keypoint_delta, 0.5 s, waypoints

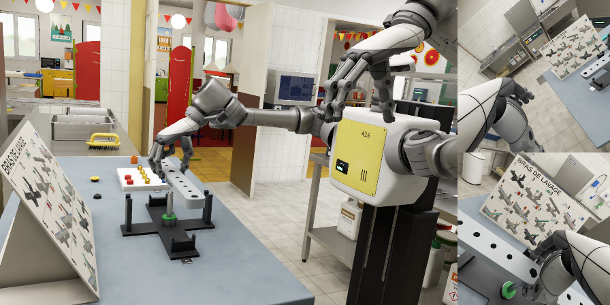R -127 280 926, 0 100 0, -92 0 -38, 38, tips 14 22 134, 26 76 136, 7 76 135, -11 47 60. L 216 55 597, 0 100 0, 93 0 38, 104, tips 9 10 133, 25 -112 135, 7 -113 135, -11 -113 131. Base. Camera 440, 2 23 97, 100 -9 0

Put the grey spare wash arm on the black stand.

R499548503486501494513501507t502538487i497482494m498481493r500499500 L500500500501499501501499501 B500500500
